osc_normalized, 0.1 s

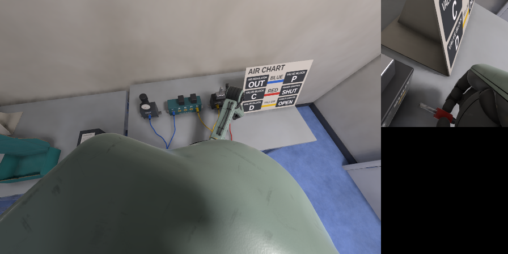R 594 86 883, -12 32 -94, 56 -76 -33, 2, tips 23 40 129, 24 69 131, 8 54 75, -13 52 67. Base. Camera 81 35 1617, 36 25 -90, 57 -82 0

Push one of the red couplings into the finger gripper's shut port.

[0.000, 0.000, 0.000, 0.000, 0.000, 0.000, 1.00, 0.000, 0.000, 0.000, 0.000, 0.000, 0.000, 0.000, 0.000, 0.000, 0.000, 0.000, 0.000, 0.000, 0.000, 0.000]
